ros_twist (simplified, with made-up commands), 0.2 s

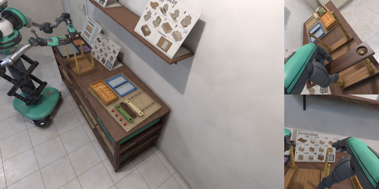R 531 -55 392, 10 64 -77, 84 36 41, 96, tips 15 -12 123, 21 106 124, 4 106 125, -13 107 122, -28 104 102. L 517 259 284, -3 -2 -100, -67 74 0, 19, tips 14 -23 124, 15 -69 125, 6 -45 62, -10 -43 56, -22 -42 51. Base. Camera 1219 -1321 1191, 6 69 -72, 99 4 12

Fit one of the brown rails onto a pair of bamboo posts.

right_twist: {linear: {x: 0.000, y: 0.000, z: 0.000}, angular: {x: 0.00, y: 0.00, z: 0.00}}
right_gripper: {position: 0.096}
right_thumb: {thumb_x: 0.000, thumb_y: 0.000, thumb_z: 0.000}
right_index: {index_x: 0.000, index_y: 0.000, index_z: 0.000}
right_middle: {middle_x: 0.000, middle_y: 0.000, middle_z: 0.000}
right_ring: {ring_x: 0.000, ring_y: 0.000, ring_z: 0.000}
right_little: {little_x: 0.000, little_y: 0.000, little_z: 0.000}
left_twist: {linear: {x: 0.010, y: 0.000, z: -0.145}, angular: {x: 0.00, y: 0.00, z: 0.00}}
left_gripper: {position: 0.004}
left_thumb: {thumb_x: 0.000, thumb_y: 0.000, thumb_z: 0.000}
left_index: {index_x: 0.000, index_y: 0.000, index_z: 0.000}
left_middle: {middle_x: 0.000, middle_y: 0.000, middle_z: 0.000}
left_ring: {ring_x: 0.000, ring_y: 0.000, ring_z: 0.000}
left_little: {little_x: 0.000, little_y: 0.000, little_z: 0.000}
cmd_vel: {linear: {x: 0.000, y: 0.000}, angular: {z: 0.00}}
